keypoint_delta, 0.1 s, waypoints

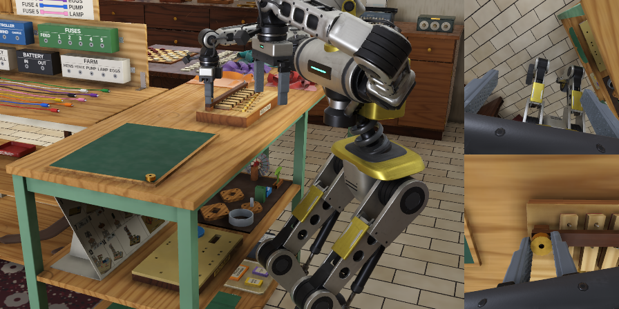R -76 529 1959, 0 100 0, 16 0 99, 26. L 88 331 1282, 0 100 0, -38 0 92, 110. Base. Camera 1371, 0 35 94, 100 -1 0

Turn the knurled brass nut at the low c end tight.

R499500501491499534511499464 L499500501 B500500500
